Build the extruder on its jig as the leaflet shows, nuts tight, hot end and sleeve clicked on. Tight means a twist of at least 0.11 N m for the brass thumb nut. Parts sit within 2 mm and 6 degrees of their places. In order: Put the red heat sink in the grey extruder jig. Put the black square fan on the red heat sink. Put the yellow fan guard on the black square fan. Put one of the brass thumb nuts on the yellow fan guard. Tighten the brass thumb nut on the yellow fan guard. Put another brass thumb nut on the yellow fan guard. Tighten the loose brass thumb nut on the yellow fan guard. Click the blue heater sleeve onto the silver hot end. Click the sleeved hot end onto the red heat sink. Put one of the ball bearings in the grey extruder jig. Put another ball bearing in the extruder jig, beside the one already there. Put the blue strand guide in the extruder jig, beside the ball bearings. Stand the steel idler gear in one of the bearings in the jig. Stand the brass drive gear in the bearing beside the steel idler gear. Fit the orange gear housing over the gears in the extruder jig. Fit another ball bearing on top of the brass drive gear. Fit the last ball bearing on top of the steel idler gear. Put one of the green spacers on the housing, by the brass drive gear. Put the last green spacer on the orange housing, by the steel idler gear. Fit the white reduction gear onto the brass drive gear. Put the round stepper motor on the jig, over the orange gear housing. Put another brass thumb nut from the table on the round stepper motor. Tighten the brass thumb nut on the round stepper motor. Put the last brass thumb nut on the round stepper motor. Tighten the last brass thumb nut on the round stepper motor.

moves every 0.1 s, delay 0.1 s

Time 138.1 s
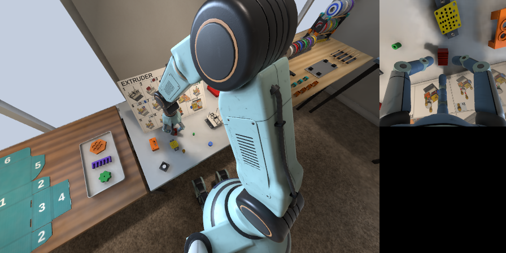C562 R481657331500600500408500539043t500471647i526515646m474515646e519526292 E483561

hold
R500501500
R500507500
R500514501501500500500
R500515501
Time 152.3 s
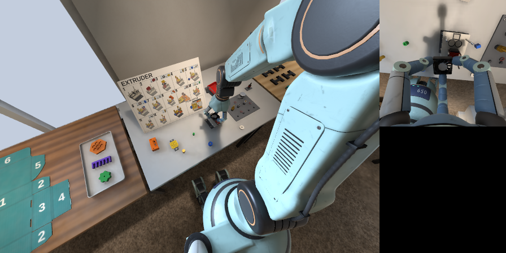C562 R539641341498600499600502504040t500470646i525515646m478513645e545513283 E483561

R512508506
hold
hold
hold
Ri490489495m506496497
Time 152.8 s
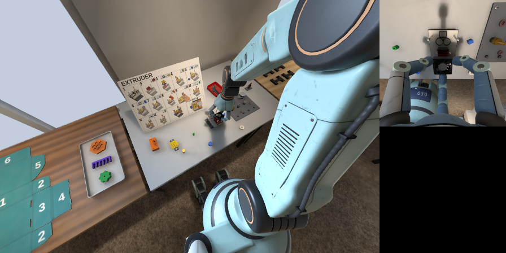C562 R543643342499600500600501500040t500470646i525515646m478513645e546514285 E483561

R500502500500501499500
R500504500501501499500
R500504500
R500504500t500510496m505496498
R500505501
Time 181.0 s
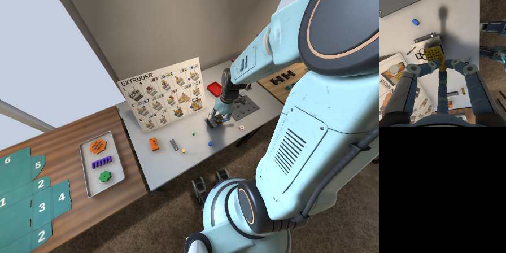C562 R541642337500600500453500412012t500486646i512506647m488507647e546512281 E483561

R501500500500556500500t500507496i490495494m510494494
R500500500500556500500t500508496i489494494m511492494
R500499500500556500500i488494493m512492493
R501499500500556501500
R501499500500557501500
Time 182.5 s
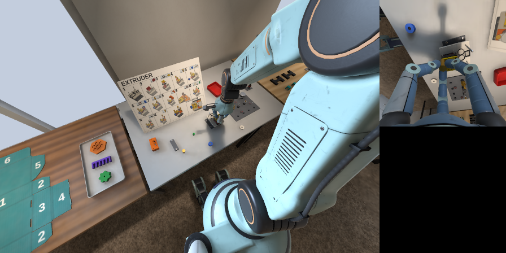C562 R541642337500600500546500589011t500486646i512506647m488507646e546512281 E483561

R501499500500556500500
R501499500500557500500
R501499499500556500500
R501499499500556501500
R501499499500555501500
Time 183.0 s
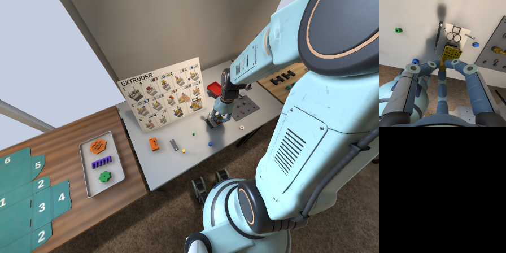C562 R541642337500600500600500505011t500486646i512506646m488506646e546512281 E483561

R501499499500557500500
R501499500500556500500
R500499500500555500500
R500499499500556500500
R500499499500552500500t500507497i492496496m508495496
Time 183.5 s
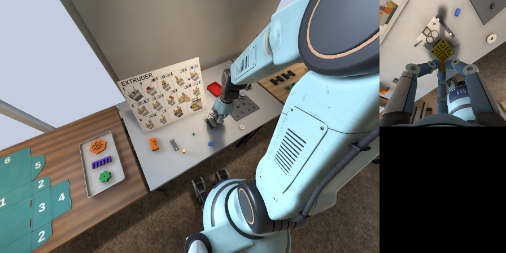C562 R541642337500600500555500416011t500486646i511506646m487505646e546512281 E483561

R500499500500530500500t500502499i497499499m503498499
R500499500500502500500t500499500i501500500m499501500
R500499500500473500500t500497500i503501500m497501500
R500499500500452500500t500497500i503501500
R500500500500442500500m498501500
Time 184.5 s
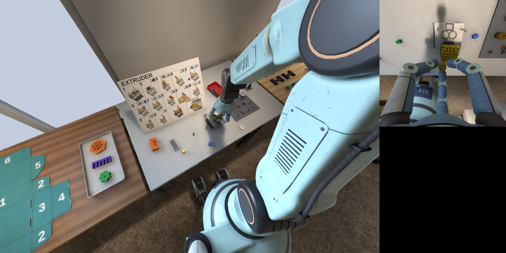C562 R541642337500600500599500512020t500482647i515509647m484508647e546512281 E483561

R500500500500440500500
R500500500500441500500
R500500500500440500500
R500500500500441500500
R500500500500441499500
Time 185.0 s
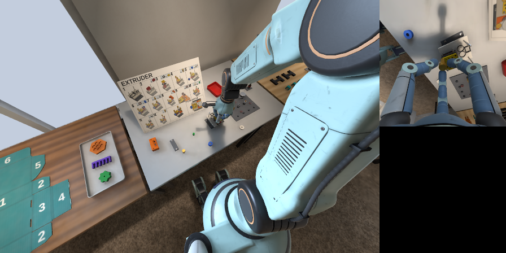C562 R541642337499600500533500594021t500481647i516509647m484509647e546512281 E483561

R500500500500440499500
R500500500500441500500
R500500500500441500500
R500500500500440500500
R500500500500441500500
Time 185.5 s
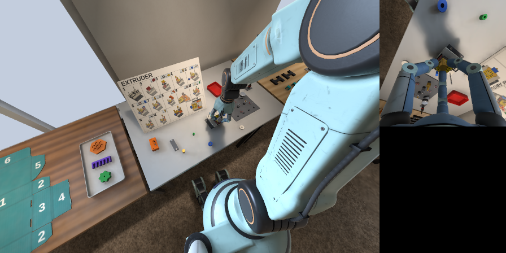C562 R541641337499600500423500564021t500481647i516509647m484509647e546512281 E483561

R500500500500440499500
R500500500500440499500
R500500500500441500500
R500500500500440500500
R500500500500442500500
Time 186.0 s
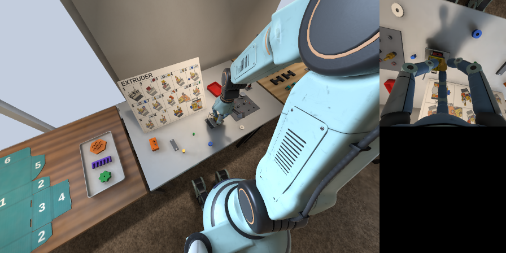C562 R541642337500600500409500459021t500481647i516509647m484509647e546512281 E483561

R500500500500440500500t500505500i495497500m505498500
R500500500501440500500
R500500500501444500500t500505500i495497500m505498500
R500500499500465500500t500505500i499499500m501500500
R500500500500488500500t500502499i497498498m505498498
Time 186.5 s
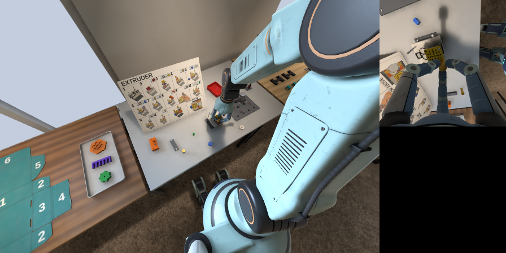C562 R541641337499600500481500402014t500486647i512507647m486507648e546512281 E483561

Rt500505497i493495496m509495495
Rt500508495i489493493m513493492
R500500499500504500500t500509495i488493493
R501500500500523500500i489494494
R501499500500544500500m512494494
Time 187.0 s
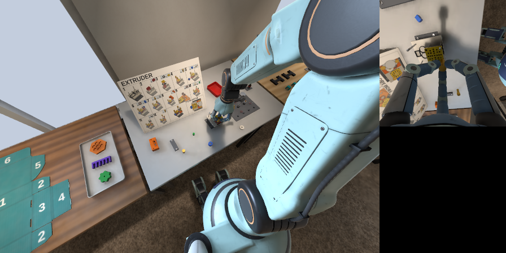C562 R541642337499600500470500405011t500487646i511506646m488507647e546512281 E483561

R500499500500554500500t500508496
R500500500500555500500
R500499500500556500500
R500499500500555500500
R501500500500555501500
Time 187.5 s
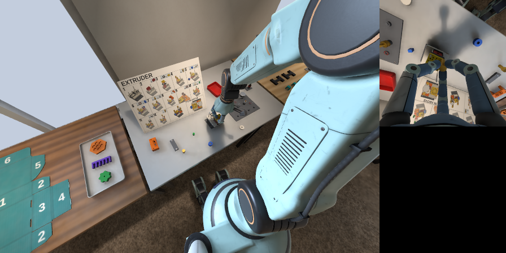C562 R541642337500600500403500476011t500487646i512506646m488507647e546512281 E483561

R501499500500556501500m511492493
R500499500500555500500
R500500500499557500500
R501499500500556501500
R501499500500556501500
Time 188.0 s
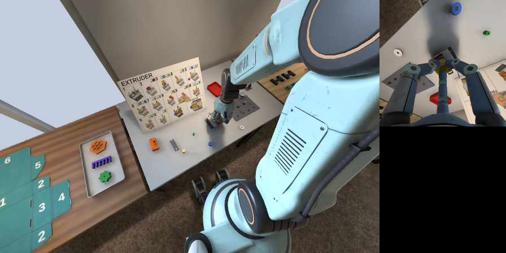C562 R541642337500600500431500572011t500487646i512506647m488507647e546512281 E483561

R501499500500555500500
R501499500500555500500
R501499500500556500500
R501499500500557500500i487495494m510491494
R501499500500556501500
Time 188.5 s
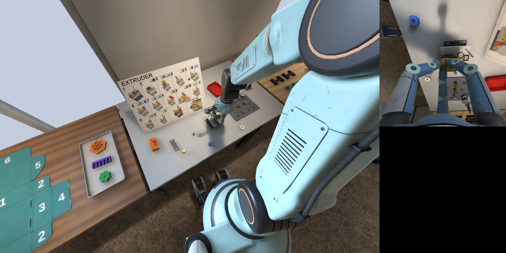C562 R541642337500600500517500599011t500487646i512506647m489507646e546512281 E483561

R501499500500555501500
R501499500500556500500
R501499500500557500500
R501499499500556500500
R501499499500556500500
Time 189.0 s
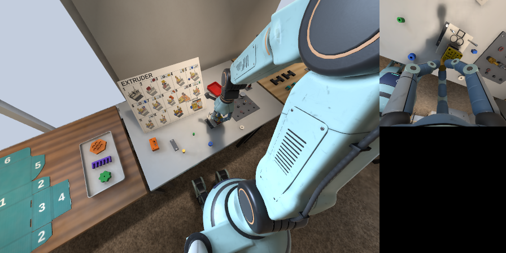C562 R541642337500600500594500535011t500486646i512506647m488506647e546512281 E483561

R501499499500556501500
R501499499500555501500
R500499500500555500500
R500499500499555500500
R500499500500556500500
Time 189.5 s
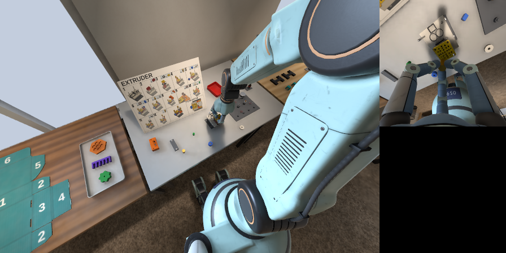C562 R541642337500600500571500430011t500486646i511506647m487506647e546512281 E483561

R500499500500552500500t500507497i491497496m508495496
R500499500500530500500t500502499i497499499m503498499
R500499500500503500500t500499500i501500500m499500500
R500500500500473500500t500497500i503501500m498501500
R500500500500452500500t500496499i503502499m497502499
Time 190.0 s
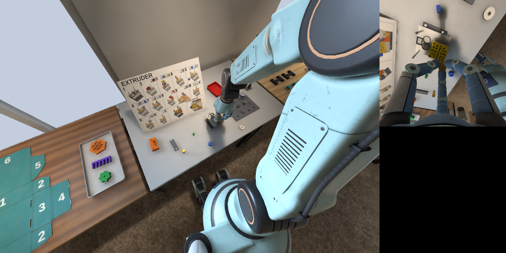C562 R541642337500600500547500411015t500484647i512507647m485506647e546512281 E483561

R500500500500442500500t500497500
R500500500500440500500t500499500i503502500
R500500500500441500500
R500500500500441500500m500501500
R500500499500441500500
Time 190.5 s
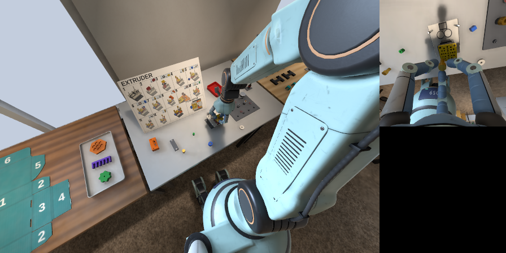C562 R541642337500600500600500502021t500482646i516509647m483508647e546512281 E483561

R500500499500441500500
R500500500500440500500
R500500500500442500500
R500500500500440500500
R500500500501440500500
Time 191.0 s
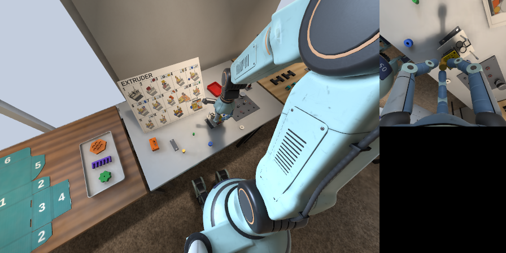C562 R541642337500600500543501590021t500482646i516509647m484509647e546512281 E483561

R500500500501442500500
R500500500500441499500
R500500501500441499500
R500500500500441500500
R501500500500440500500
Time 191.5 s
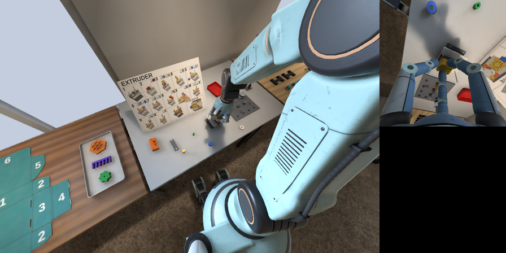C562 R541642337500600500439500579021t500482646i516509647m484509647e546512281 E483561

R500500500500440499500
R500500500500440499500
R500500500500441500500
R500500500500441500500
R500500500500440500500
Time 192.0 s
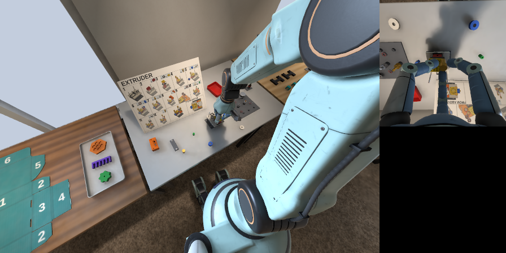C562 R542642337500600500400500491021t500482646i516509647m484509647e546512281 E483561

R500500500500441500500
R500500500500440500500t500504500i496497500m505498500
R500500500501441499500
R500500500501444499500t500504500i495497500m505498500
R500500499500464500500t500504501i495497500m501500500
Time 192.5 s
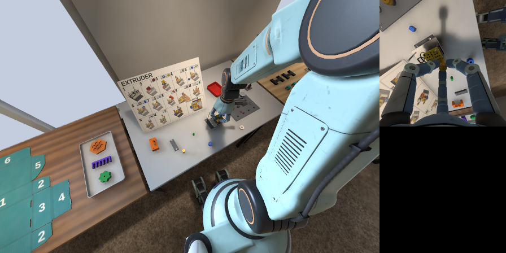C562 R541642337500600500472500404014t500485646i513507647m486507647e546512281 E483561

Rt500501500i499500499m502499499
R500500500500498500500t500503498i495497497m507497497
Rt500506496i493495495m511495495
R500500500500504500500m510495495
R500500500500525500500
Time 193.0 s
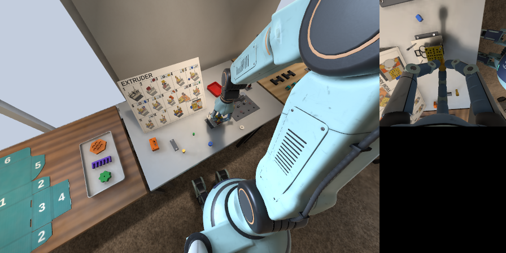C562 R541642337500600500481500402012t500486646i511506646m487507647e546512281 E483561

R500500500500548500500
R501500500500558500500t500506497i492496496
R501500500500559500500t500507497i491496496m509493495
R500500500500559501500i490495495m510492494
R500500500500560501500t500508496i489494494
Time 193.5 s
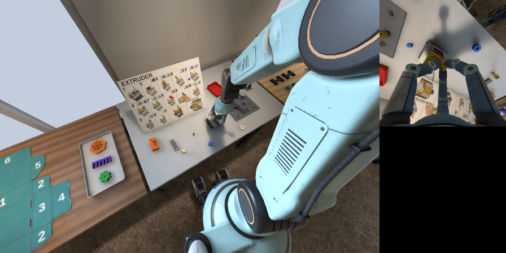C562 R541642337500600500407500463011t500487646i512506646m488507647e546512281 E483561

R501499500500561500500
R501499500500560500500
R501500501500560500500
R501500501500559501500
R501499500500560501500
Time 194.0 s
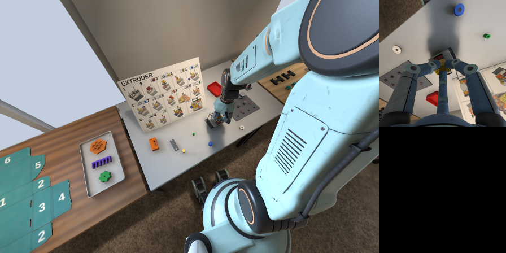C562 R541642337500600500426500568011t500487646i512506646m488507647e546512281 E483561

R501499500500560500500
R501500500499559500500
R501499500500560501500
R501499500500560500500i488495494m509491494
R501499500500561500500
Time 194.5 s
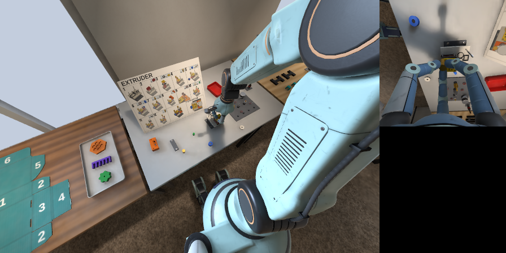C562 R541642337500600500529500596011t500487646i512506646m489507647e546512281 E483561

R501499500500561500500
R501499500500560501500
R501499500500559501500
R501499499500560500500
R501499499500560500500
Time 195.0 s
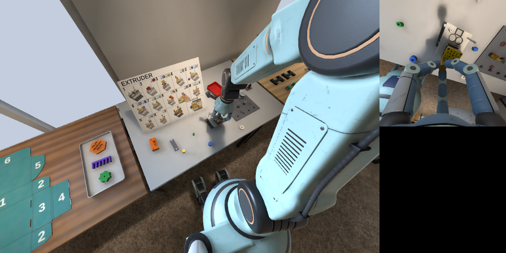C562 R541642337500600500599500515011t500486646i512505646m488506647e546512281 E483561

R501499499500560500500
R501499499500561500500
R500499500500559500500
R500499500500559501500
R500499500500555501500t500507497i492497496m507494496
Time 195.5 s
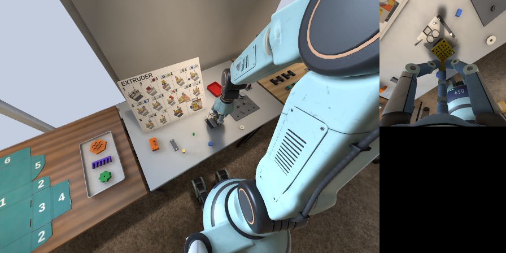C562 R541642337500600500557500418011t500486646i511506646m487506647e546512281 E483561

R500499500500533500500t500502499i497499499m503498499
R500499500500503500500t500499500i501500500m499500500
R500499500500474500500t500497500i503501500m498501500
R500500500500452499500t500497500m498501500
R500500500500443499500i502501500
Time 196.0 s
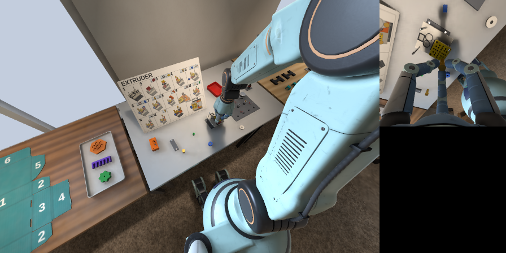C562 R541642337500600500564500423017t500483646i513507646m485507647e546512281 E483561

R500500500500440500500i502501500m499501500
R500500500500440500500i502502500m499502499
R500500500500440500500
R500500500500441500500
R500500500500441500500
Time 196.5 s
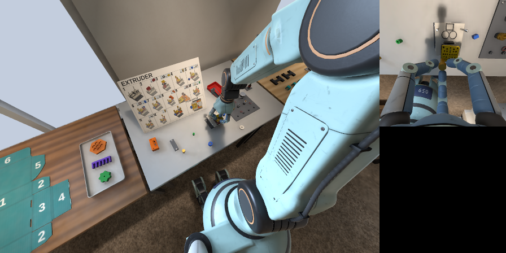C562 R541641337500600500597500523020t500482646i516509646m484509646e546512281 E483561

R500500500500440500500
R500500500500441500500
R500500500500440499500
R500500500500440499500
R500500500500441500500
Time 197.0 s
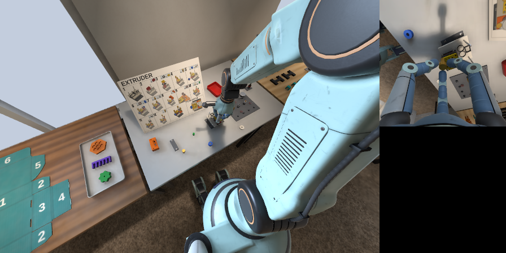C562 R541641337500600500522500598021t500482646i516509647m484509646e546512281 E483561

R500500500500441500500
R500500500500441500500
R500500500500440500500
R500500500500441500500
R500500500500441499500
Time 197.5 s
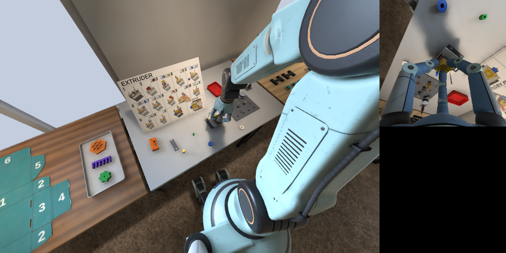C562 R541641337499600500422500563021t500482646i516509647m484509646e546512281 E483561

R500500500500441499500
R500500500500440500500
R500500500500440500500
R500500500500442500500
R500500500500440500500
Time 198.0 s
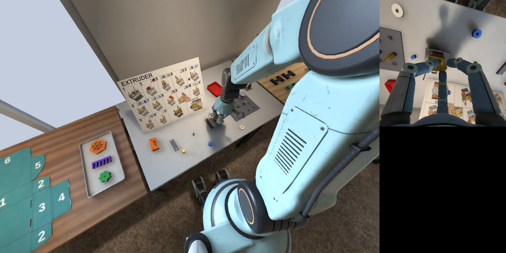C562 R541641337500600500409499459021t500482646i516509647m484509646e546512281 E483561

R500500500501440500500t500505500i496498500m504498500
R500500500501440500500
R500500499500445499500t500505500i496498500
R500500500500465499500t500501500i495498500m500501500
R500500500500488500500i495497500
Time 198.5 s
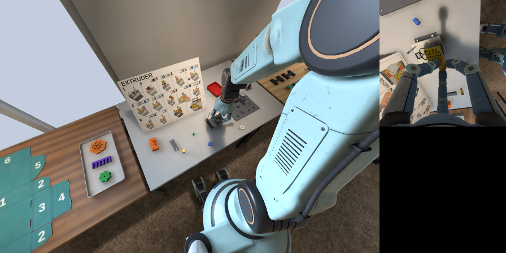C562 R541641337500600500482500402014t500486647i512507647m486508647e546512281 E483561

Rt500503499i498498499m503498499
Rt500507497i494496496m508495497
Rt500509496i493495494m509494495
Rt500513494i487491491m514492492
R500500500500504500500t500516492i482489488m518489489
R500500500500523500500t500516491i482488487m519489488
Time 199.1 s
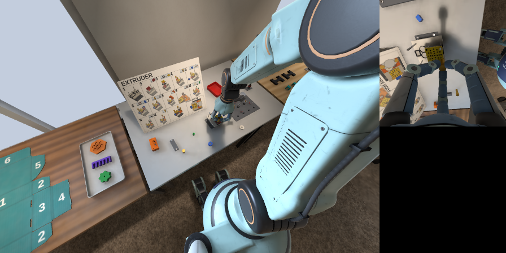C562 R541642337500600500481500402011t500487647i511506646m488508646e546512281 E483561

R500500500500544500500i481488487
R500500500500554500500t500517491i480488486m520487487
R500500500500556501500t500519489i477486483m522486484
R500500500500556501500t500520487i475485481m524484482
R500500500500557500500t500520488
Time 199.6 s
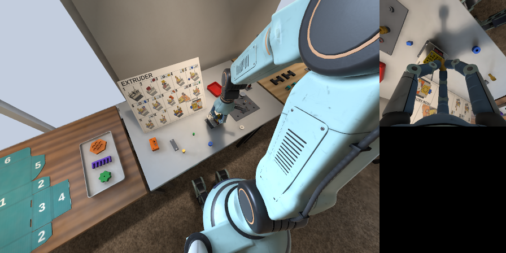C562 R541642337499600500410500457010t500488646i511506646m489508646e546512281 E483561

R500499500500556500500m523484483
R500499500500553500500
R500499501500542500500
R501499501500530501500
R501499501500525501500
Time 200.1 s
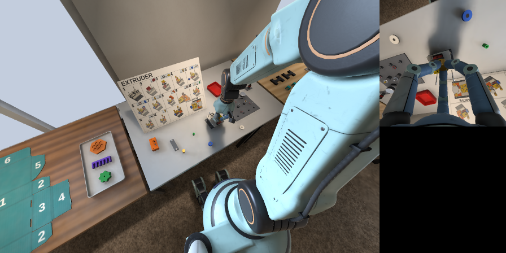C562 R541642337500600500408500540010t500488646i511506646m489508646e546512281 E483561

R501499501500523500500
R500499500500523500500
R500499500500523500500
R501499500500523500500i474487481m521482483
R501499500500523500500
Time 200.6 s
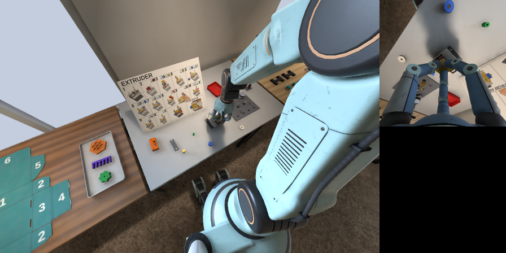C562 R541642337500600500434500575010t500488646i512505646m490509646e546512281 E483561

R501499501500523500500
R501499501500523500500
R501499500500523500500
R501499500500523500500
R501499500500522500500t501520488i473488481m520481483
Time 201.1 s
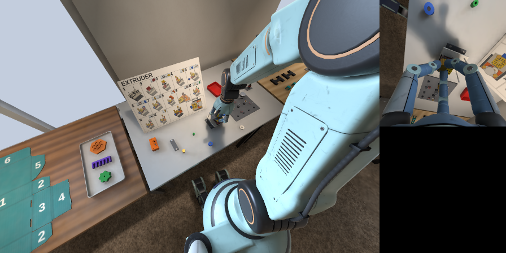C562 R541642337500600500471500596010t500488646i512505646m490508646e546512281 E483561

R501499500500523500500
R501499500500523500500
R501499500500523500500
R501499500500524500500
R501499500500524500500
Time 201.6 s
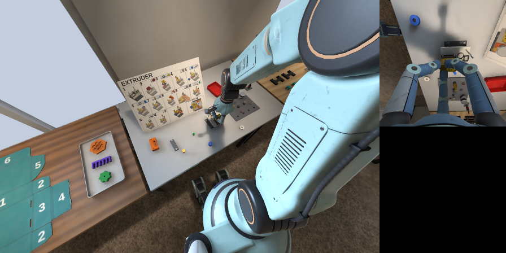C562 R541642337500600500514500599010t500488646i512505646m490508646e546512281 E483561

R501499500500523500500t501520488i472489480m519480483
R501499500500522500500
R501499500500517500500t501520488i471491480m517478483
R501499500500511500500t501520488i471492481
R502499500500508500500t501520488m517477483
